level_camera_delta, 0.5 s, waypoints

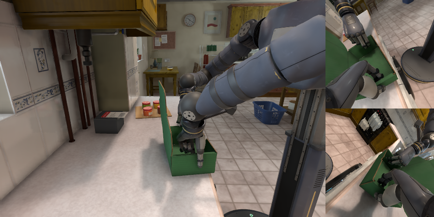R 92 345 704, -23 97 -4, 12 -1 -99, 14, tips 15 35 123, 23 64 125, 6 63 124, -10 41 59, -21 40 53. L 111 351 504, 15 97 -17, 10 -19 -98, 4, tips 14 -31 124, 25 -51 125, 6 -50 123, -10 -43 56, -22 -42 51. Base. Camera 1305, 0 32 95, 100 1 0

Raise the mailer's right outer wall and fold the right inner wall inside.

R499500502465492495486t504529487i498485495m500488495r499502497l500502498 L500504498500500499496t501470488i496511495m499513493r500501501l500500500 B500500500
